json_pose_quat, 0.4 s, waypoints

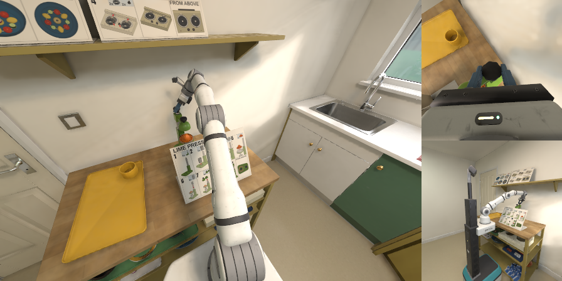R 816 -72 317, 29 50 -81, 87 -50 0, 41. Base. Camera 1 111 726, 69 -35 -63, -46 -89 0
{"arm": {"position": [0.816, -0.072, 0.317], "rotation": [0.151, -0.824, -0.476, -0.266], "gripper": 0.041}, "base": [0.000, 0.000, 0.000]}

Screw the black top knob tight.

{"arm": {"position": [0.816, -0.072, 0.316], "rotation": [0.085, -0.914, -0.268, -0.292], "gripper": 0.036}}
